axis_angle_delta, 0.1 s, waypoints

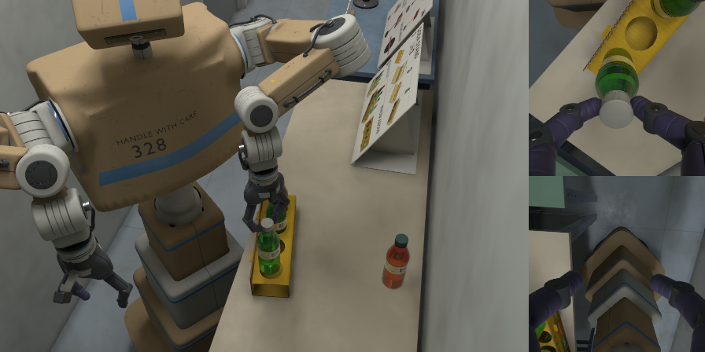R 328 -287 1095, 0 0 -100, -74 -67 0, 58, tips 0 -38 146, 0 37 147. L 307 86 1013, 0 0 -100, 2 100 0, 21, tips 0 19 145, 0 -19 146. Base. Camera 933 -304 1916, -59 37 -72, 57 82 -5

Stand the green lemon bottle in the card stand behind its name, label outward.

right position: 0.0 0.0 0.0; rotation: 0.54 0.83 0.11 0.2; gripper: 5.9; thumb: 0.0 0.0 0.0; index: 0.0 0.2 0.0
left position: 0.0 0.0 -2.7; rotation: 0.21 -0.01 -0.98 1.0; gripper: 0.7; thumb: 0.0 -2.5 -1.3; index: 0.0 3.8 -2.2
base: 0.0 0.0 0.0
